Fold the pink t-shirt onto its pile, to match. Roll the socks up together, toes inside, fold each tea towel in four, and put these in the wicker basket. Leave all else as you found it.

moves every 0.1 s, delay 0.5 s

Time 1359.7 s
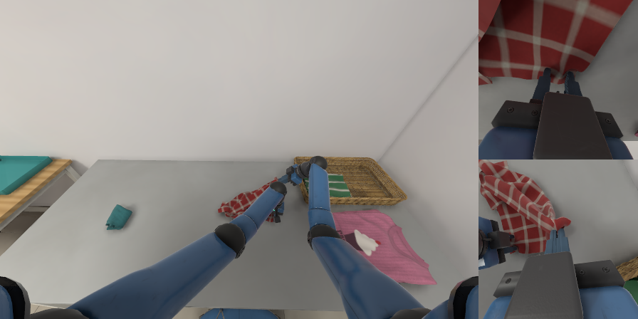C542 R554670394445580524530493595002e567635303 L540700356499600496597500477026e491624299 E500542

L498504498
L498504498499500501497
L498505498
L498505499499500500497
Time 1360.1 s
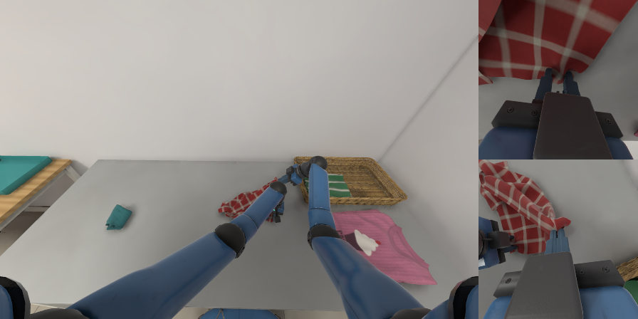C542 R554670394445580524530492595002e567635303 L540700356499600496597500477022e491623300 E500542

hold
L497504499499500501497
hold
L498505498500500501497
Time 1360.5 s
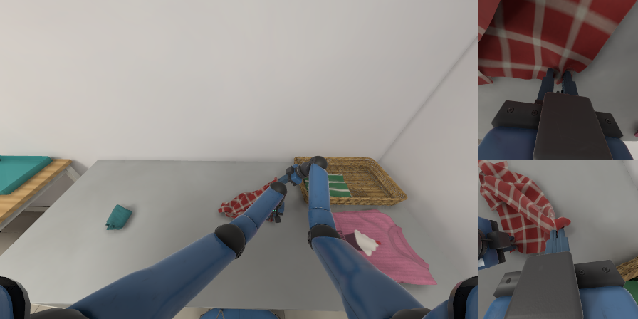C542 R554670394445580524530493595002e567635303 L540700356499600496597500477019e491623299 E500542

hold
L498505498499500501497
hold
L498504499499500501497
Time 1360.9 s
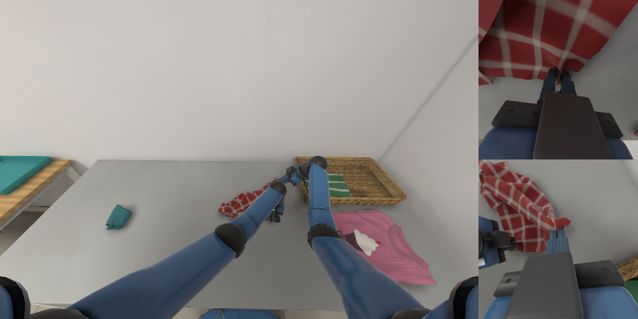C542 R554670394445580524530493595002e567635303 L540700356499600495597500477014e491623299 E500542

hold
L498504498500500500497
hold
hold
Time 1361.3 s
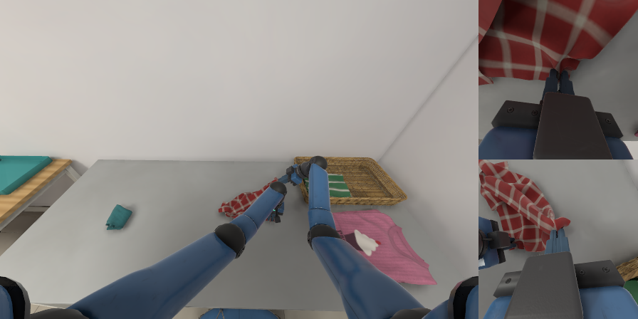C542 R554670394445580524530492595002e567635303 L540700356499600496597500477009e491623299 E500542

L498504499499500501507
hold
hold
hold
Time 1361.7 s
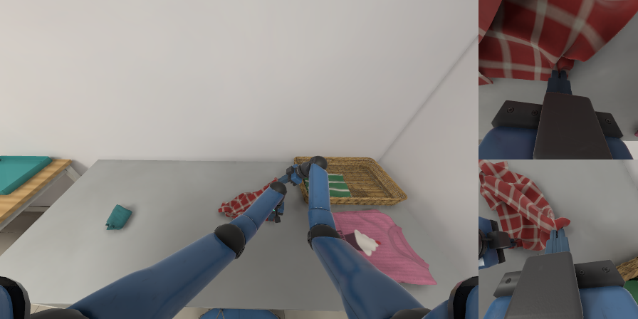C542 R554670394445580524530493595002e567635303 L540700356499600496597500477002e490624299 E500542

hold
hold
L498504499500500500490
hold
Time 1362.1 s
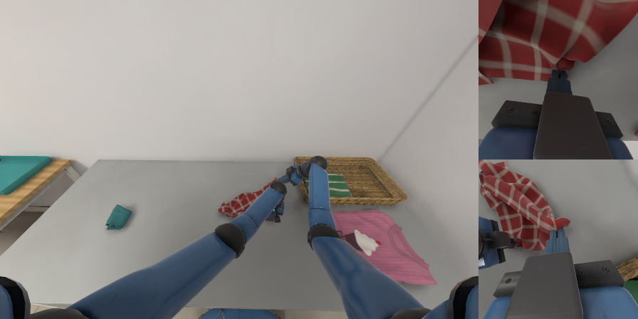C542 R554670394445580524530493595002e567635303 L540700356499600496597500477003e491623299 E500542

L498502499
L498500499
L499499499
hold
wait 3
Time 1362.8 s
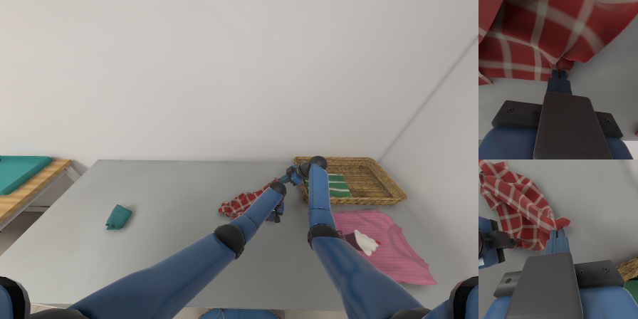C542 R554670394445580524530493595002e567635303 L540700356499600496597500477002e490624298 E500542

R500497500501500500500 L499496500501501500500
R501494499502500499500 L498490501502503500500
R503490498503500499500 L497483501503505499500
R503487497504500499500 L496476501505507499500
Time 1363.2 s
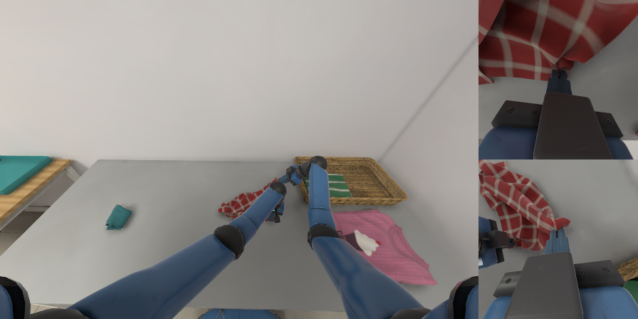C542 R554670394445580524530493595002e567635303 L540700356499600496597500477002e490625298 E500542

R503483497506500498500 L493471501507509499500
R504480498507500498500 L491467501507511498500
R503478499507500498500 L489465502508512498500
R502478499507500498500 L488466503508512498500
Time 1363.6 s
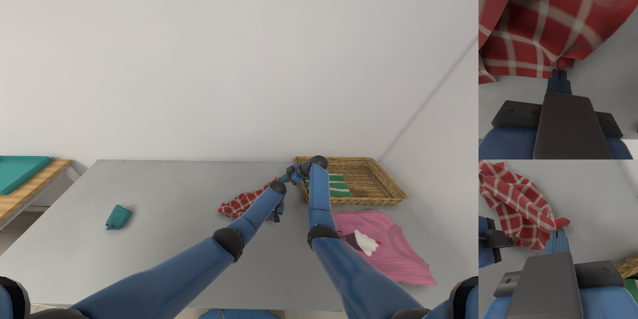C542 R555668393446580526530490595002e567636302 L539695356500600499596500473002e488628296 E500542

R501479500507500497500 L486468504509512500500
R501479502507500496500 L484469506510512502500
R500479502508501495500 L482471508510513503500
R500480502508501495500 L480473510510513503500
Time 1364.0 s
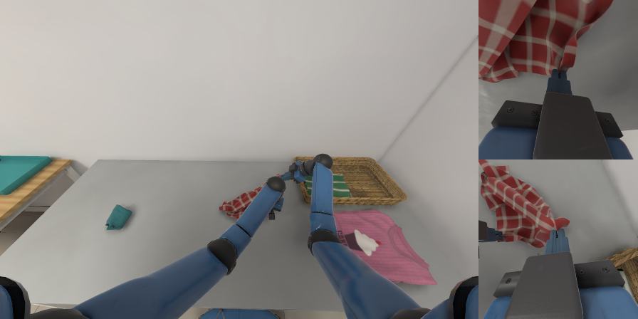C542 R556659393448579534530480593002e567638299 L535681357503599510591501458002e483636290 E500542

R500481502508500495500 L477474512510512503500
R500480502508500495500 L476474514510512503500
R500480502507501495500 L476475515510512504500
R500481502507501495500 L476475515510512503500
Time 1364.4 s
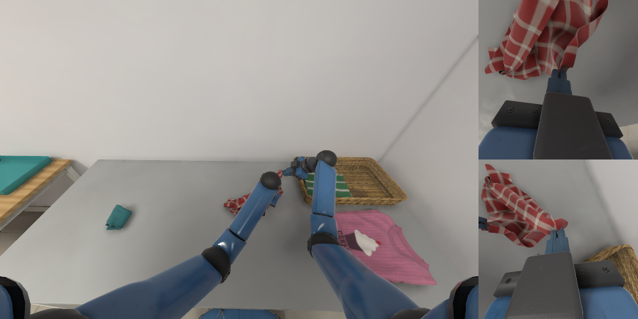C542 R557650393453577543529467590002e566639298 L529668359505597523581509442002e479640287 E500542

R499481502508501494500 L477475515510512503500
R499480502508501494500 L477475515510512503500
R499479502507501494500 L477474516510511505500
R499479503507501494500 L478474516510509506500
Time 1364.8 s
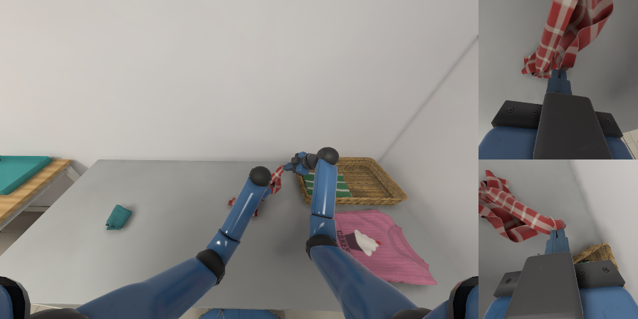C542 R557641394460575552527455585002e565640297 L518656365507593537569522431002e475642287 E500542

R498479504507501494500 L479474517510508507500
R497479505507502494500 L479473519509507508500
R496479506506502494500 L479473520509506508500
R495479507506502494500 L479473520510506507500
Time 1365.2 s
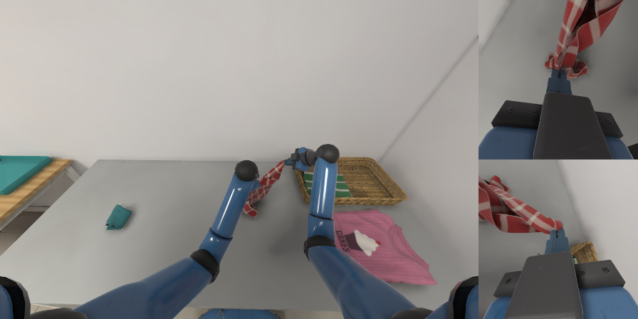C542 R557632395468572562523442578002e563640298 L507644373510586550552539424002e471643289 E500542

R494479508506502494500 L480474520510507507500
R494479508507502493500 L480474521509507507500
R493478508507502493500 L481474520509506508500
R493478509506502494500 L482473520509506508500
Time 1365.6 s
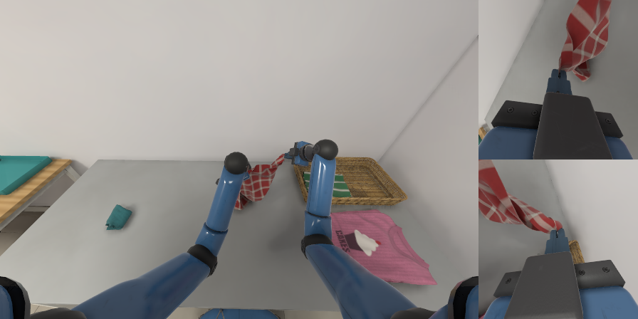C542 R555622398476568570519433572002e561639300 L498632382506579561539554425002e469641293 E500542

R494477509506502494500 L481472519509506507500
R493476508506502494500 L481472519509506506500
R492475508506502495500 L481471519509504505500
R492475508506501496500 L482471518508502505500
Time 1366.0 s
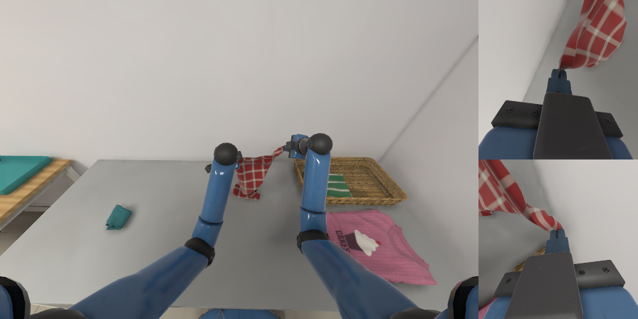C542 R553614401484563576514425565002e558636303 L490622390505572570526566430002e466638297 E500542

R492474509506501497500 L482471518508501504500
R491474509506502497500 L483471517507501504500
R491473509506502496500 L483471517507501504500
R490472510506501496500 L483470517508501504500
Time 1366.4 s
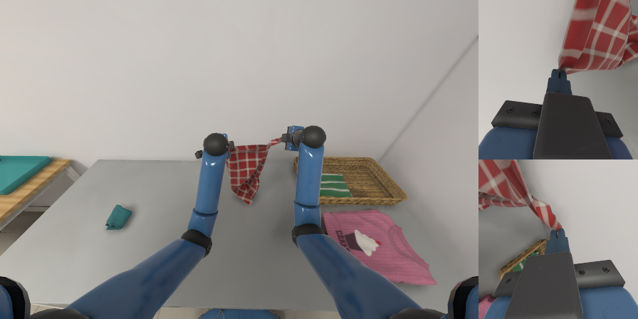C542 R550604405491557581509419558002e554633307 L482610398505562578514577438002e463634303 E500542

R489471510506501496500 L483470517508501504500
R489472510505502497500 L483470516507501504500
R491474509505502497500 L485473515507501503500
R492477507505501497500 L488477512506501503500
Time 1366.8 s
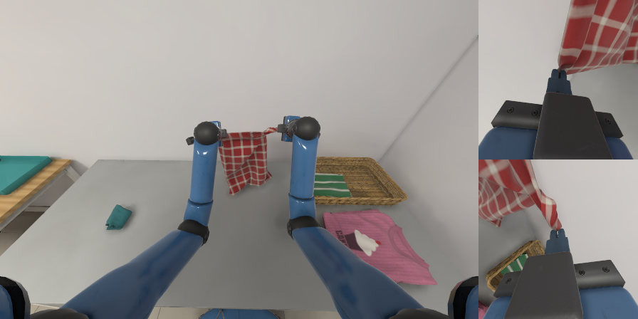C542 R546593409496550586506414551002e550628311 L474597406503554584508584446002e461629309 E500542

R494484505 L491483508504500502500
R497489503502501499500 L494488505503500501500
hold
L499499500
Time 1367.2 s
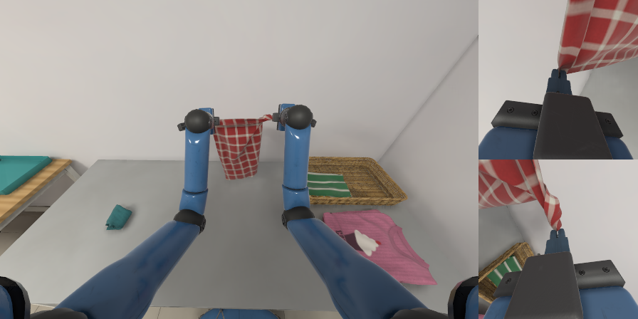C542 R541579414500543590502410543002e545621316 L467583414502543590501590457002e458623315 E500542

R501500500
hold
hold
hold
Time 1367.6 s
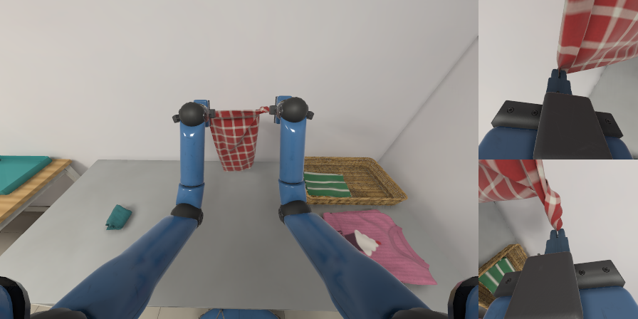C542 R539575415502541591501409541002e543619318 L465579416502540591500591460002e457621317 E500542

hold
hold
hold
hold
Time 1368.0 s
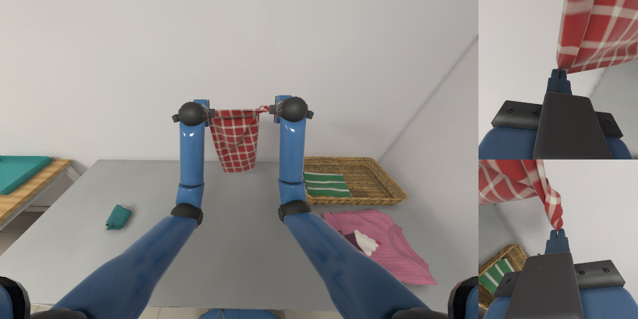C542 R539575415502541591501409541002e543618318 L465579417502540592500592460002e457621317 E500542

hold
hold
hold
hold
